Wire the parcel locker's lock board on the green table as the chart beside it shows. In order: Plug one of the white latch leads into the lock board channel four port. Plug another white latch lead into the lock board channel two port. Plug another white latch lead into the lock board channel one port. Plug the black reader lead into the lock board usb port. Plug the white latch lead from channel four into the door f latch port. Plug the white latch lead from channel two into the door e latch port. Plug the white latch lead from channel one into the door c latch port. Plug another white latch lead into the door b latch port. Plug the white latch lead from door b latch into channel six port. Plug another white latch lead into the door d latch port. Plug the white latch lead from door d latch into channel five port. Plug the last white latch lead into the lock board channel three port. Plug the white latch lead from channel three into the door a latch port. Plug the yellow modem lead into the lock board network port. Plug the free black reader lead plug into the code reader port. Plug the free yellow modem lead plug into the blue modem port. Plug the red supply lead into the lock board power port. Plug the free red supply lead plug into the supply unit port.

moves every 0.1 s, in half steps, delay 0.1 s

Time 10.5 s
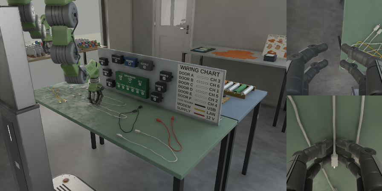C521 R420658623500600500437500423003t518491647i518510647m482514647r482486647e413585547 L305594741500600500576500435023t518520646i518480646m482480646r482520646e320544666

Rt500505500i500495500
Rt500505500i500494500r500499500
Rt500506499
Rt500502499i500495499
Rt500515492i500479489m500482492r500519492
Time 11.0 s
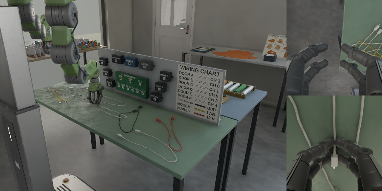C521 R420657623500600500437500423000t518494648i518508648m482514646r482485646e413585547 L305594741500600500576500435023t518520646i518480646m482480646r482520646e320544666

Rt500527483i500463475m500465480r500536480 L502498496
Rt500536474i500453460m500455467r500545467
R502496498t500533475i500454461m500456468
R502484498t500532476i500456462r500543468
R502466498500502500500
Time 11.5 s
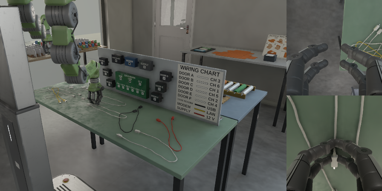C521 R420657623500600500437500423000t518498645i518506646m482511645r482488645e413585547 L305594741500600500576500435023t518520646i518480646m482480646r482520646e320544666

R502448496t500531477i500455463
R510432495500510500500 L499496494
R526424494500526500500
R545430490500548500500i500455462
R563444486500572500500e514486505
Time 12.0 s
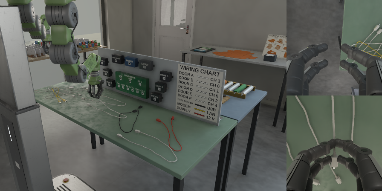C521 R423642623500600500427500431000t518498646i518506647m482511645r482488645e414582546 L305594741500600500576500435023t518520646i518480646m482480646r482520646e320544666

R575462487498588500500e517490509
R581476489498596500500
R582488491498600500500
R582496493500602498500
R582498497500598498500
